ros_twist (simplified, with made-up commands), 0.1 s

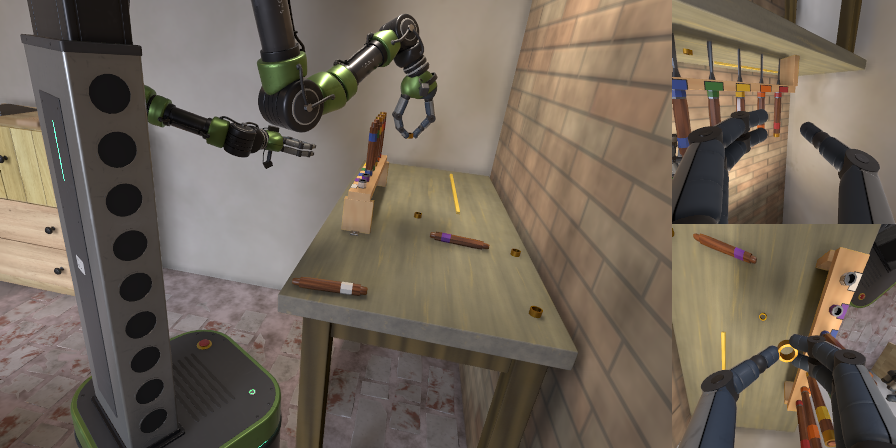R 545 -282 1002, 0 3 -100, -75 66 1, 10, tips 0 -13 144, 12 14 146, -12 15 146. L 482 43 900, 91 -38 -19, 40 92 4, 35, tips 0 27 146, 12 -26 146, -12 -25 147. Base. Camera -362 -863 1181, 68 61 -39, 69 -72 8

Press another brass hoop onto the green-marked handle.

right_twist: {linear: {x: 0.025, y: 0.202, z: 0.091}, angular: {x: 0.01, y: 0.07, z: 0.39}}
right_gripper: {position: 0.000}
right_thumb: {thumb_x: 0.000, thumb_y: 0.000, thumb_z: 0.000}
right_index: {index_x: 0.000, index_y: 0.000, index_z: 0.000}
right_middle: {middle_x: 0.000, middle_y: 0.000, middle_z: 0.000}
left_twist: {linear: {x: 0.001, y: 0.003, z: -0.001}, angular: {x: 0.00, y: 0.00, z: 0.00}}
left_gripper: {position: 0.035}
left_thumb: {thumb_x: 0.000, thumb_y: 0.000, thumb_z: 0.000}
left_index: {index_x: 0.000, index_y: 0.000, index_z: 0.000}
left_middle: {middle_x: 0.000, middle_y: 0.000, middle_z: 0.000}
cmd_vel: {linear: {x: 0.000, y: 0.000}, angular: {z: 0.00}}
